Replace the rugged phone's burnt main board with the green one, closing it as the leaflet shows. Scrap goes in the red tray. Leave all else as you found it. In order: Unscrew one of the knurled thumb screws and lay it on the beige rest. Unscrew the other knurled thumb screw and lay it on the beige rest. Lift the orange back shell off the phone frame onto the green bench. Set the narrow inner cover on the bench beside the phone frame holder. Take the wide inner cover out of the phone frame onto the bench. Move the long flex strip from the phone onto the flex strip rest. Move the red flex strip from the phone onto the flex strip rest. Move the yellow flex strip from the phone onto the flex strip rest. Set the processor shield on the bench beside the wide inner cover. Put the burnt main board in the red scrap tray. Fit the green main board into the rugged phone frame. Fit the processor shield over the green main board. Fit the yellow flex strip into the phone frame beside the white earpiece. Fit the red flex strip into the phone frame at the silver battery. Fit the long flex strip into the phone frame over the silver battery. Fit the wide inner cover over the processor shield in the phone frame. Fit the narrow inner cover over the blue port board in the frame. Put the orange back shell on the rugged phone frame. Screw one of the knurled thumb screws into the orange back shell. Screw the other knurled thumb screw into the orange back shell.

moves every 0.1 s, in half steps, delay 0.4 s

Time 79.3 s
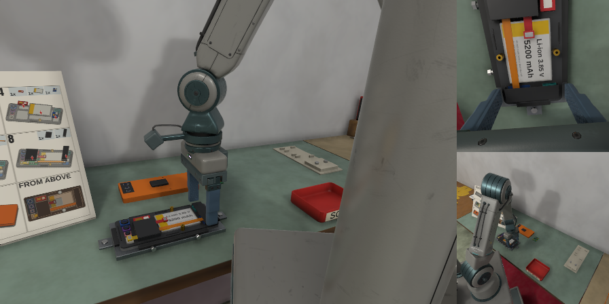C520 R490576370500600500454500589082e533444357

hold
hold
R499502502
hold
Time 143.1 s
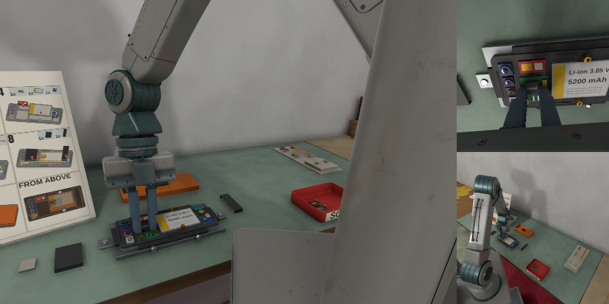C520 R466577354510597477589501546015e511451351

hold
R502504501500500500510
R502504501500500500504
hold
hold
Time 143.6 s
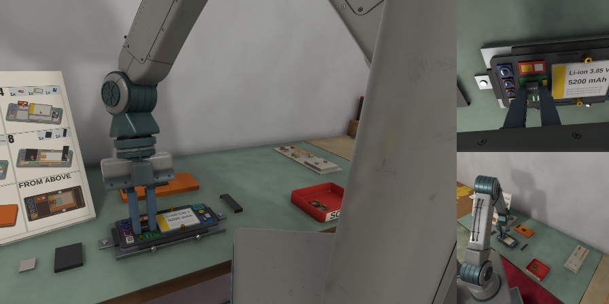C520 R466577354512597477589500546015e510452351

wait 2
R498502499
R498498499
R501492498
R499486497500496500500
R487480494500480504500
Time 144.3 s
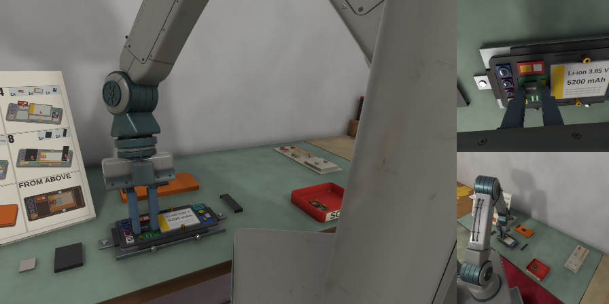C520 R467577354511597477589500546019e510452351

R471476487501460512511
R451478476503438519500
R434484466504420521500
R423492462505410519500
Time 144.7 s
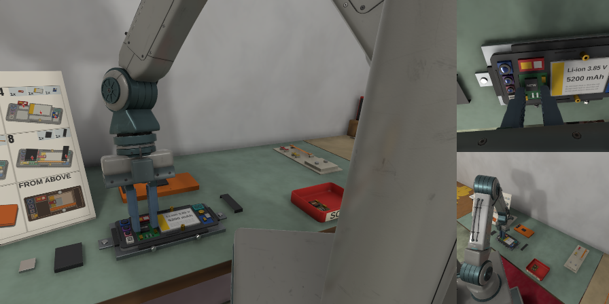C520 R466575354512597477588500548019e511450350

R418500462507408518500e468514484
R417506459507408518500
R417512459509408515500
R420520463510412513500
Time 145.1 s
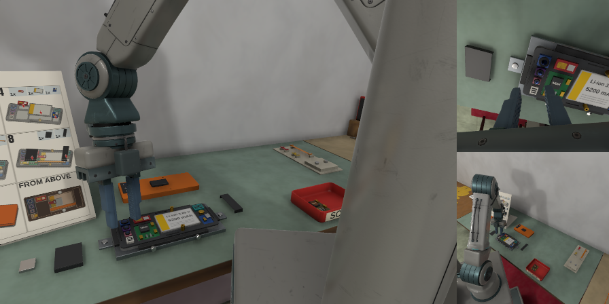C520 R455570348508598485554509584030e509451347

R430528465509422510500
R452532475507446505500
R473530486505470502500
R489520495503488503500
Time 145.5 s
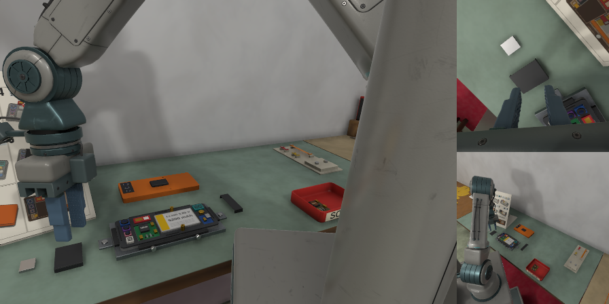C520 R438571340503600495489506599030e500457345

R496508498501496503500
hold
hold
R500512500
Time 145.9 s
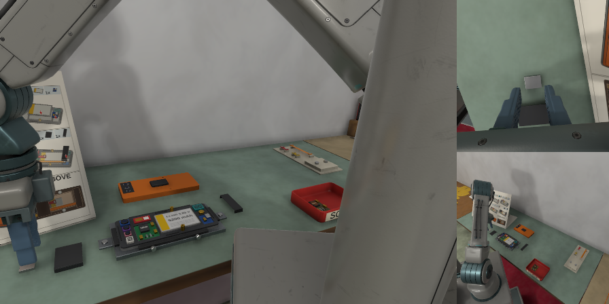C520 R429577335501600500455500589030e494462344

R500522500
R498522499
R498512499
R500506500
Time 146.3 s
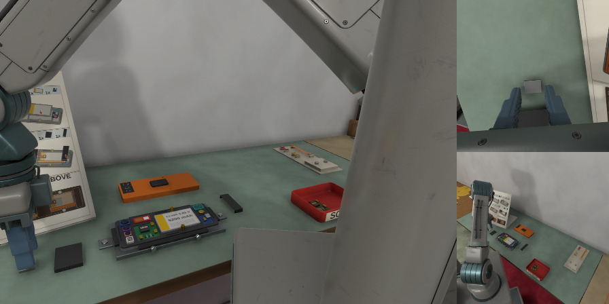C520 R428578335500600500454500589030e493462344

hold
hold
R502502501500502500488
hold
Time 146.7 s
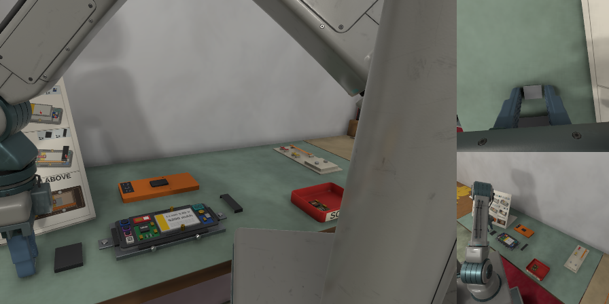C520 R428581335500600500455500589030e492464344

hold
R500502500
R500502500500500500494
hold
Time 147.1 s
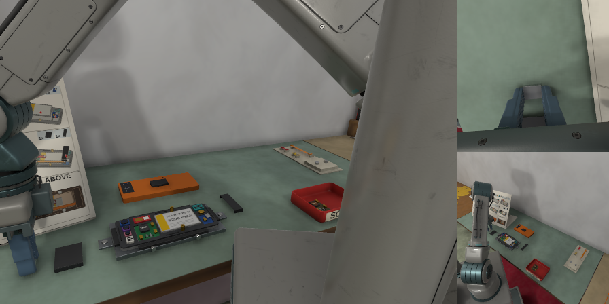C520 R428581335500600500455500589023e492464344

hold
R500500500
R500496500
R500490500
R502484501
R513474506
R530464516
R560462533498498499500
R586468549
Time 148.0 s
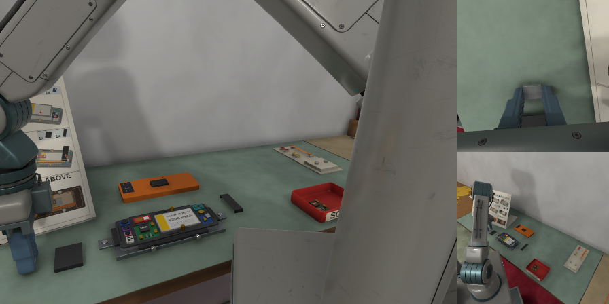C520 R428579335500600500455500589023e493463344

R605480559
R611490560
R604502557
R589510550
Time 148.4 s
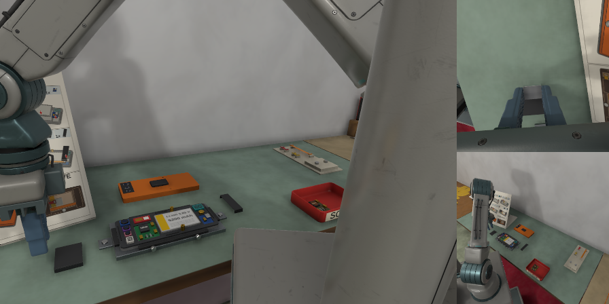C520 R437572340500600500455500589023e504454347

R564520537
R540524522
R519518511
hold
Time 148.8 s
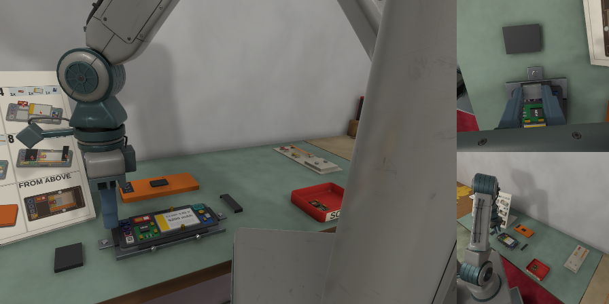C520 R459570352500600500455500589023e518446350

hold
hold
hold
R496506500497500483500
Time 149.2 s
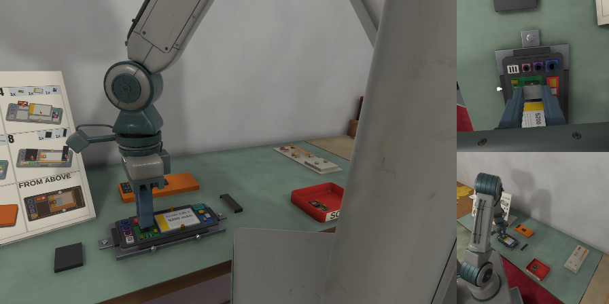C520 R466574357500600500454500589023e519447352

R494510499492500468500
R493514501492500473500
R499510502496500485500
R503506499
hold
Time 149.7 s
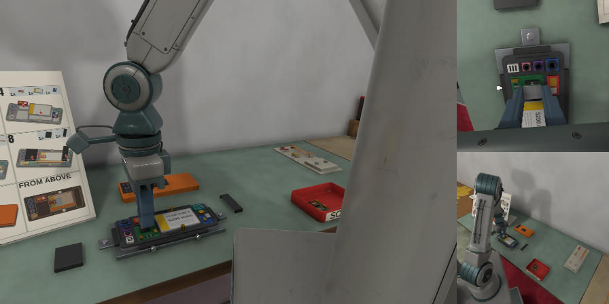C520 R466574356508600498455505589023e515450354

R503504499
R507502499
R507502499501500503500
R505504498501500507500
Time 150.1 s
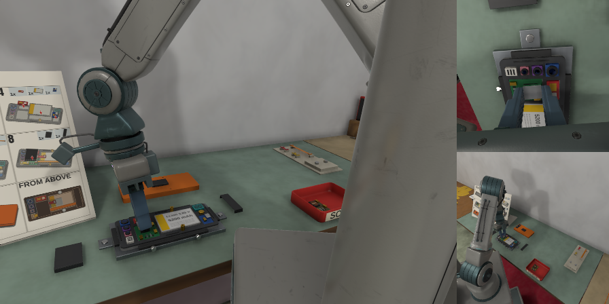C520 R465576357518598495455512589023e512453356

R505506498503500512500
R504506500505500518500
R504506500505500519500
R504506500503500517500
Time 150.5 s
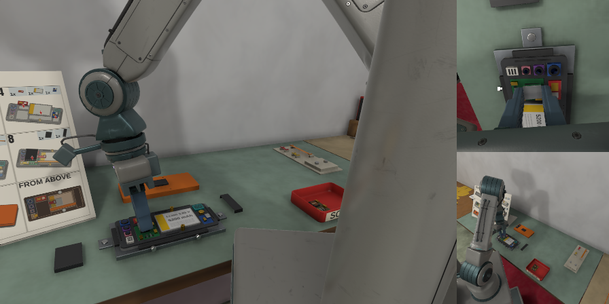C520 R466576356516599496455511589023e513452355

R502504501502500510500
hold
hold
R501504503500500500510
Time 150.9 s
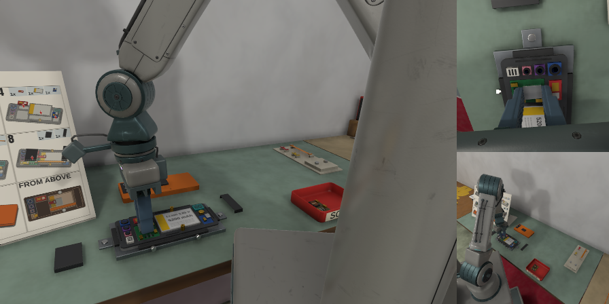C520 R466577356503600499454502589023e517448353

R501504503500500500506
R500502500
hold
hold
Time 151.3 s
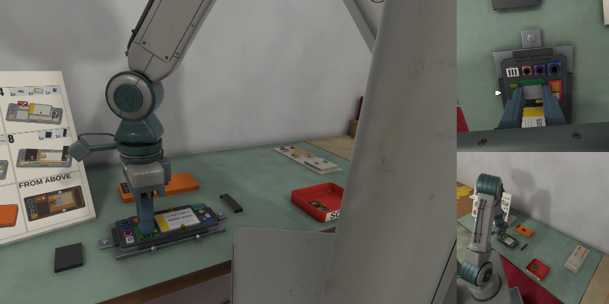C520 R466577356500600499454500589025e517448353

hold
hold
hold
R500500500
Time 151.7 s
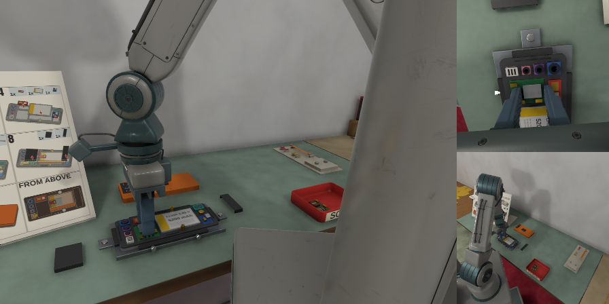C520 R466577356500600500454500589029e517448353

R500496500
R500492500
R501488503500502500500
R511482514500518500500
R528476532500538500504
R549476557502562501500
R567480580500578500500
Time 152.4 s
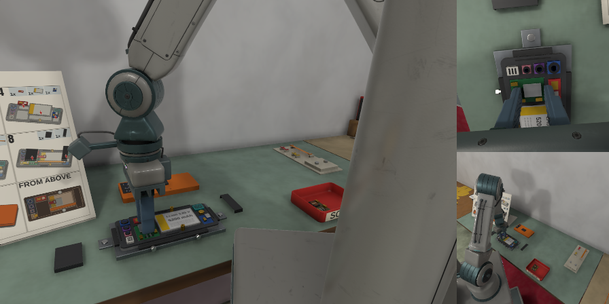C520 R466575356500600500455500589029e519447352

R579484594500586500500
R583488598500586500500
R585492599501584498500
R584494603501582498500
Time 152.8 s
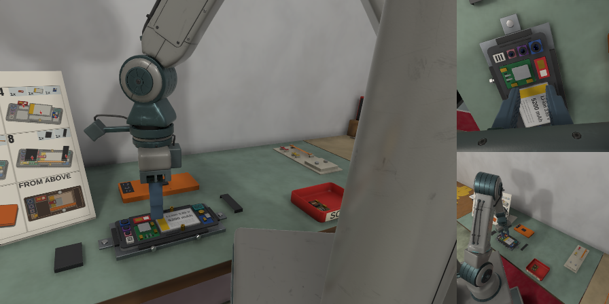C520 R473570365500600500486500599033e526443351

R584496603500582500500
R585498601502580501500
R586500602503580499500
R585500601501578498500
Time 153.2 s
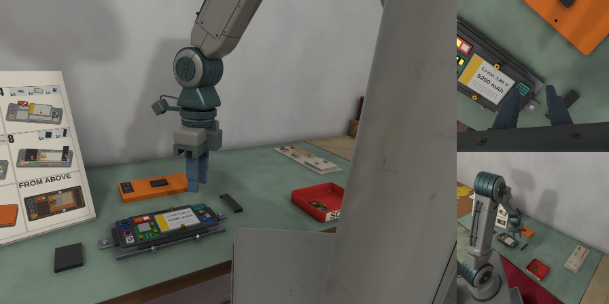C520 R491568386500600500547500588033e535441354

R585502601501578498500
R585504601501578498500
R585506601502578501500
R584506603502578501500
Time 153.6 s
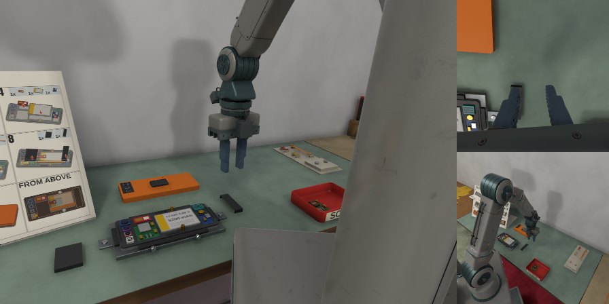C520 R508567408500600500589500546033e539444360

R586508602501578498500
R585510601501578498500
R583512600503578499500
R581514599503578499500
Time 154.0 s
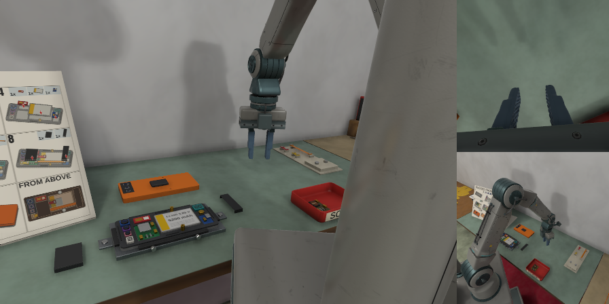C520 R526567430499600500600501490033e543450370

R573520591501574498500
R564524578501564498500
R546526555503544499500
R530524535502522501500
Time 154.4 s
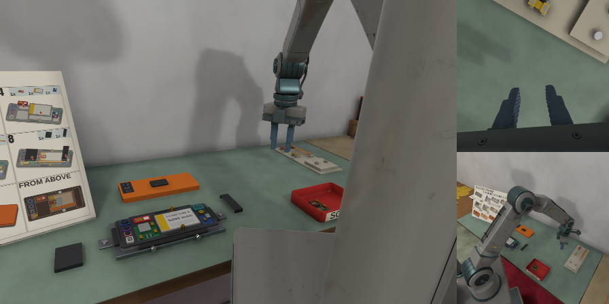C520 R544569451500600500578500437033e545461383

R513516515502508501500
hold
hold
hold
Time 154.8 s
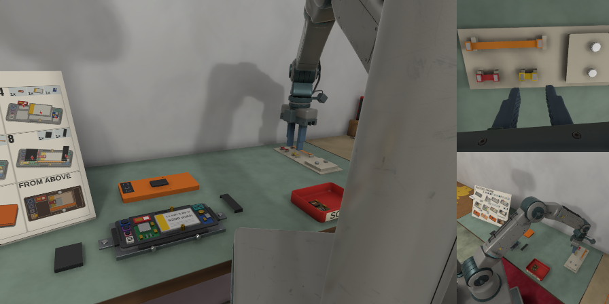C520 R556574466500600500547500412033e547472392

R499514502500504500500
R499522502500506500500
R500522500500504500500
R500514500
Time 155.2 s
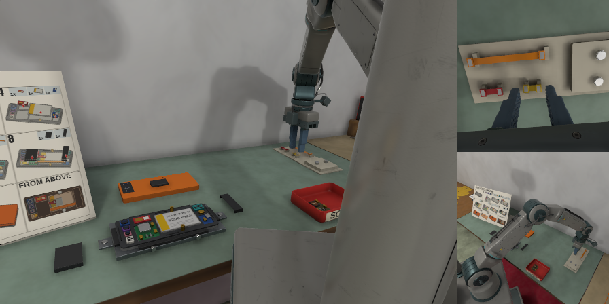C520 R557575467500600500545500411033e548472392

hold
R500504500
hold
R500502500500500500484
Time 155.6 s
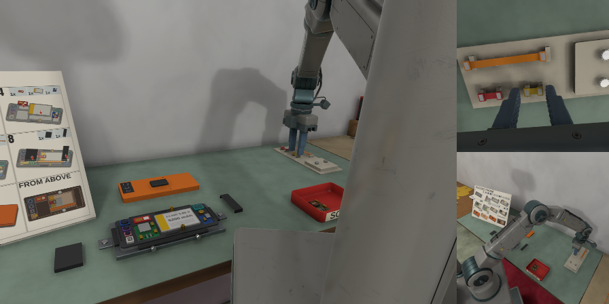C520 R557578467500600500542500409033e547474393

hold
hold
hold
hold
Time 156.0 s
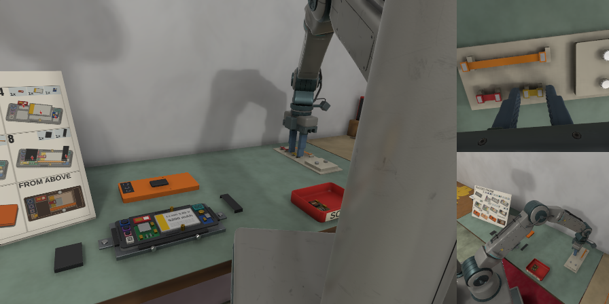C520 R556578467500600500542500409025e547474393

hold
R500500500
R500496500
R500490500
R499486497
R489478484500492500500
R475472467500480500500
R450468439500468500500
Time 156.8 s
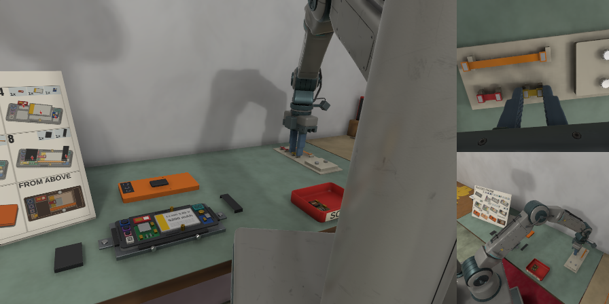C520 R556578467500600500542500409025e547474393

R431474415498460499500
R420480399498456499500
R418484394499456502500
R417488391499458502500
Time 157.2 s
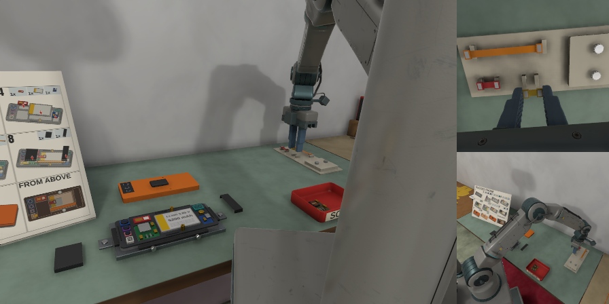C520 R553572463500600501551501414025e545466387

R415492390498458499500
R414494392498460499500
R413496394498460499500
R416498393497460501500
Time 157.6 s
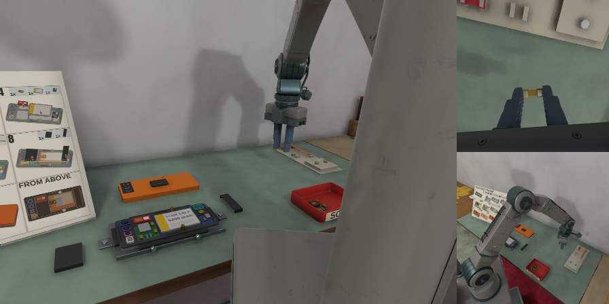C520 R536568441500600501575501434025e540452372

R412500391499460502500
R414500392500460500500
R414500392500460500500
R413504394498460499500
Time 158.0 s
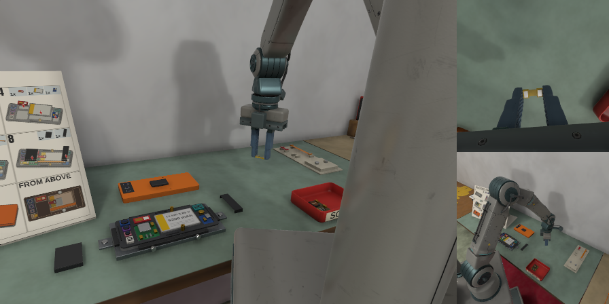C520 R518566418500600500591500460025e535444359

R414506392497462501500
R414506392499462502500
R414508392500460500500
R414512392500460500500
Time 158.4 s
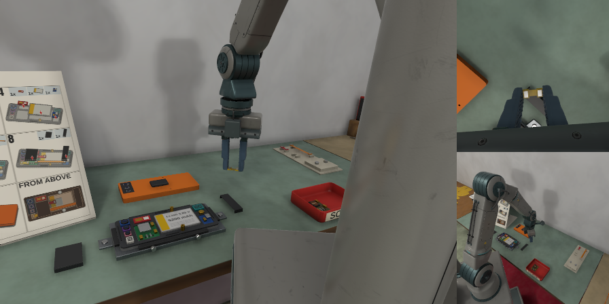C520 R500566395500600501599500488025e531440348

R413516394498460499500
R421518402497462501500
R431522415499466502500
R450524439499476502500
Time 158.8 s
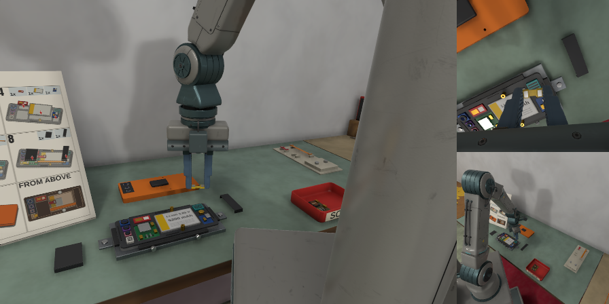C520 R482567372500600501599500517025e524440340

R469524460500488500500
R487518481500496500500
hold
hold
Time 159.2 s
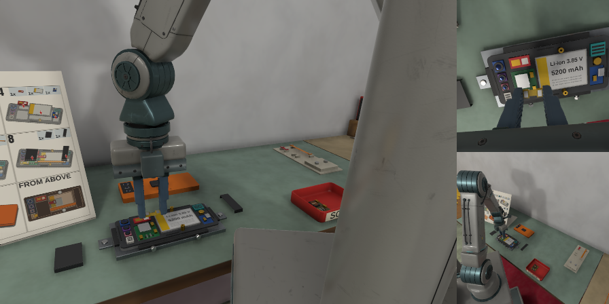C520 R467571352500600500591500542025e515443336

hold
R501510503
R501518503
R501518503
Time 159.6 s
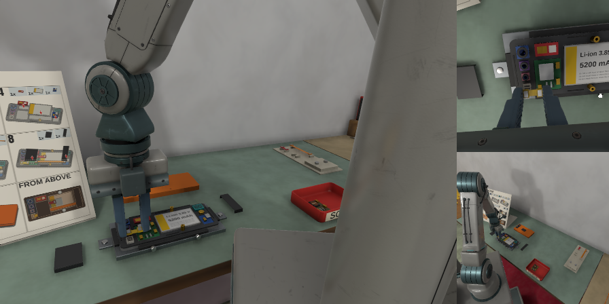C520 R464573349500600500589500545025e512444336

R500514500
R499512502
R499514502
R499518502
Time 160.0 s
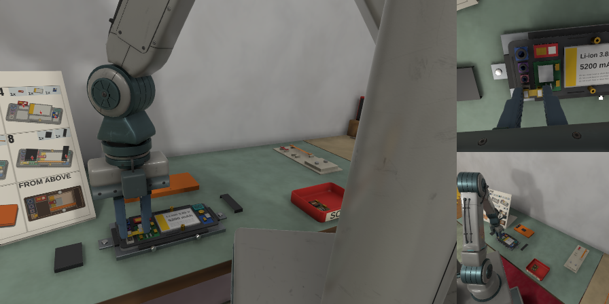C520 R464576349500600500589500545025e511445337

R501520503
R501520503
hold
R501514503
